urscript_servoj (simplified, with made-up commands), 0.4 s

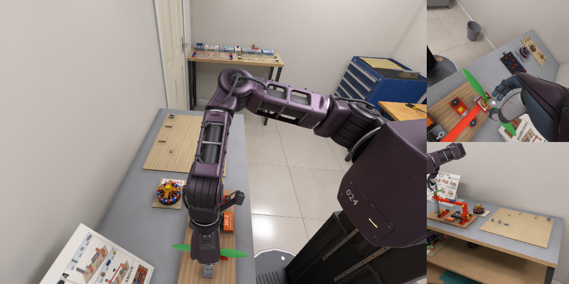R joints 103 28 -118 102 102 -51 -17, 449 -36 1085, -4 -34 -94, 8 93 -35, 24, tips 12 21 105, 20 57 106, 5 57 105, -8 34 55, -18 33 50. Torso joints 826. Base. Camera 501 153 1614, -17 -73 -66, -98 19 4
servoj([1.7910, 0.4866, -2.0513, 1.7871, 1.7875, -0.8865, -0.3002])
rq_move(179)
set_thumb([0.012, 0.021, 0.105])
set_index([0.020, 0.057, 0.106])
set_middle([0.005, 0.057, 0.105])
set_ring([-0.008, 0.034, 0.055])
set_little([-0.018, 0.033, 0.050])
set_torso([0.826])
set_base([0.000, 0.000, 0.0000])

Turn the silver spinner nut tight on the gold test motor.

servoj([1.6982, 0.4419, -1.9280, 1.6691, 1.9567, -1.1587, -1.2609])
rq_move(180)
set_thumb([0.013, 0.020, 0.105])
set_ring([-0.008, 0.033, 0.055])
set_little([-0.018, 0.032, 0.050])
